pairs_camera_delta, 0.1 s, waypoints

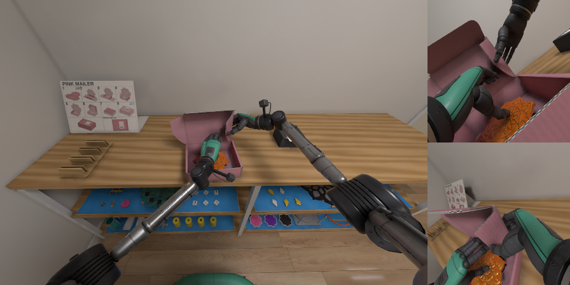R 62 -63 657, -83 50 23, -21 -67 71, 38, tips 14 17 124, 21 71 126, 4 68 126, -12 68 122, -27 70 109. L 20 28 673, 17 3 98, -18 98 0, 84, tips 13 1 123, 21 -99 126, 4 -98 126, -13 -99 122, -28 -99 105. Base. Head 0 37. Camera 548, 0 -75 -67

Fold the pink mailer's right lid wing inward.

R: position x=-2 y=+0 z=+4 rotation rx=-0.1 ry=+0.7 rz=+0.7 grip=-1 thumb thumb_x=+1 thumb_y=+0 thumb_z=+0 index index_x=+0 index_y=+0 index_z=+0 middle middle_x=+0 middle_y=-4 middle_z=+0 ring ring_x=+0 ring_y=-4 ring_z=+0 little little_x=+0 little_y=-4 little_z=+0 | L: position x=-1 y=+7 z=+9 rotation rx=+0.1 ry=+0.0 rz=+0.0 grip=+12 thumb thumb_x=+4 thumb_y=+15 thumb_z=-3 index index_x=+0 index_y=+1 index_z=+0 middle middle_x=+0 middle_y=+0 middle_z=+0 ring ring_x=+0 ring_y=-1 ring_z=+0 little little_x=+0 little_y=+0 little_z=+0 | base forward=+0 left=+0 turn_left=+0.0
